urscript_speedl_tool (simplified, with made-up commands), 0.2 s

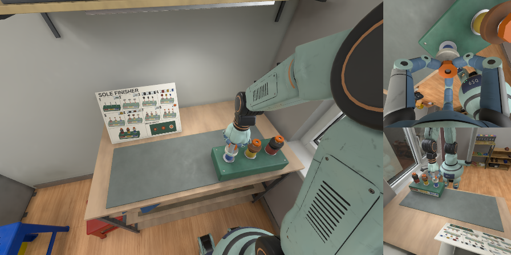R 176 548 350, -1 100 0, 51 1 -86, 28, tips 0 -21 131, 22 7 130, -16 14 130. Base. Camera 1534, 0 76 65, 100 0 0

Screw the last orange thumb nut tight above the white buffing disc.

speedl(in_tool([-0.002, -0.001, 0.000, -0.04, -0.02, 0.24]), a=5)
rq_move(232)
set_thumb([0.000, 0.000, 0.000])
set_index([0.000, 0.000, 0.000])
set_middle([0.000, 0.000, 0.000])
set_base([0.000, 0.000, 0.00])
